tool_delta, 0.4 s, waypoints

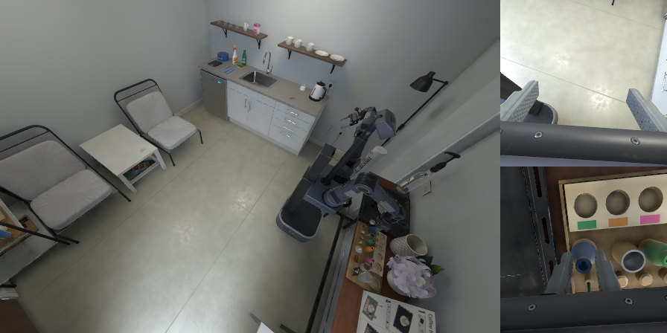R 984 1086 360, 15 98 -9, -55 0 -84, 27. L 911 880 1220, -66 72 20, 29 0 96, 110. Base. Camera 2167, 7 79 61, 100 -9 0

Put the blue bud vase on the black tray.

R500500500500500500473 L500500500500500500499 B500500500
